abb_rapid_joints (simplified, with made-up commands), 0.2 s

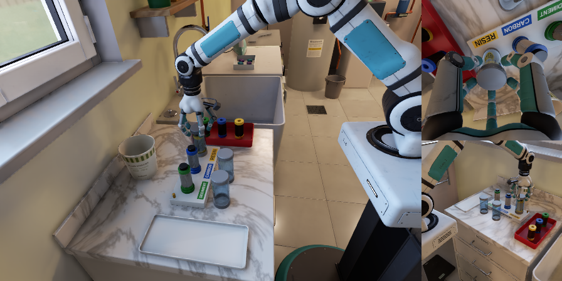R joints 19 38 84 0 58 -26, 640 -195 154, 0 0 -100, 99 13 0, 66, tips 0 -41 147, 39 -12 147, 24 33 146, -24 33 147, -38 -12 146. Torso joints 846. Base. Camera 479 557 650, 12 -80 -59, -99 -9 -8
MoveAbsJ [18.7,38.2,84.3,0.2,57.6,-26.2], v10, fine, tool0;
g_MoveTo 65.7;
Set_thumb [0.0,-40.8,146.5];
Set_index [38.7,-12.5,146.6];
Set_middle [24.0,32.6,146.3];
Set_ring [-24.3,33.3,146.7];
Set_little [-38.2,-11.9,146.2];
Set_torso [846.5];
Set_base [0.0,0.0,0.0];

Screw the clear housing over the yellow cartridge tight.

MoveAbsJ [18.7,38.3,84.1,0.1,57.7,-51.5], v10, fine, tool0;
g_MoveTo 65.4;
Set_index [38.2,-12.6,146.5];
Set_middle [23.7,32.1,146.2];
Set_ring [-24.4,33.4,146.6];
Set_little [-38.6,-11.5,146.1];
